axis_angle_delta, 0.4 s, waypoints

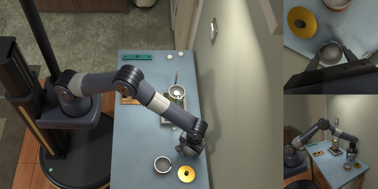R 614 -231 25, 1 0 -100, -80 60 -1, 75. Base. Camera 390 -737 1284, 0 54 -84, 100 1 1

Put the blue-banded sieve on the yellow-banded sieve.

position: -0.1 0.1 0.8; gripper: 6.6
base: 0.0 0.0 0.0
